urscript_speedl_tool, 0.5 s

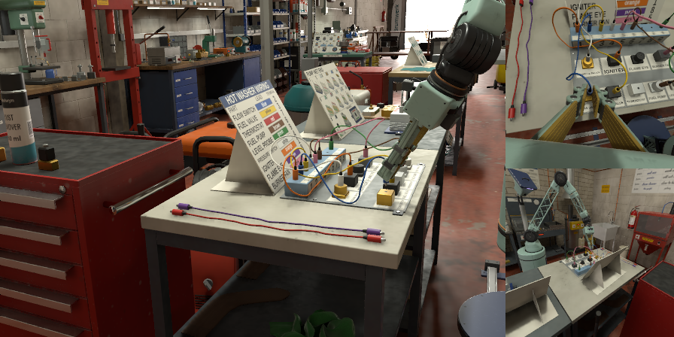R 325 362 1195, -39 86 33, 64 0 77, 13. Base. Camera 1315, -1 28 96, 100 3 0

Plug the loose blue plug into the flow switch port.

speedl(in_tool([-0.004, -0.001, 0.005, 0.00, 0.00, 0.00]), a=5)
rq_move(255)
set_base([0.000, 0.000, 0.000])
